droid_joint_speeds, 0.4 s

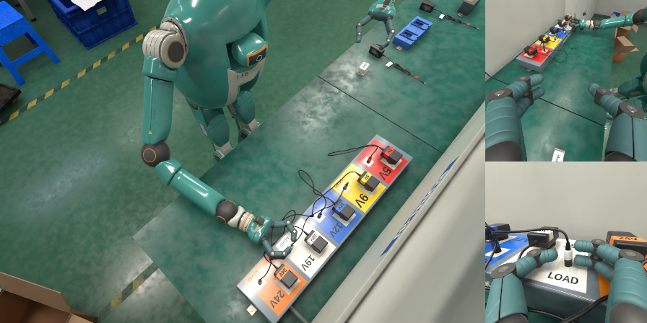R joints 27 45 -26 71 -140 -16 -83, 651 -352 871, 97 26 2, 26 -97 5, 21, tips 0 -20 130, 12 19 131, -12 18 130. L joints 0 84 12 100 -40 67 -161, 400 360 1044, 30 -81 -50, -94 -35 0, 68, tips 0 43 145, 12 -42 146, -12 -42 146. Torso joints 480. Base. Camera 745 -630 1841, -37 34 -86, 72 69 -3

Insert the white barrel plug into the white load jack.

[-0.30, 0.07, 0.19, 0.35, 0.05, 0.09, -0.11, 0.46, 0.000, -0.053, 0.030, 0.000, 0.051, 0.032, 0.000, 0.081, 0.035, 0.00, 0.00, 0.00, 0.00, 0.00, 0.00, 0.00, 0.46, 0.000, 0.000, 0.000, 0.000, 0.000, 0.000, 0.000, 0.000, 0.000, 0.000, 0.000, 0.000, 0.000]
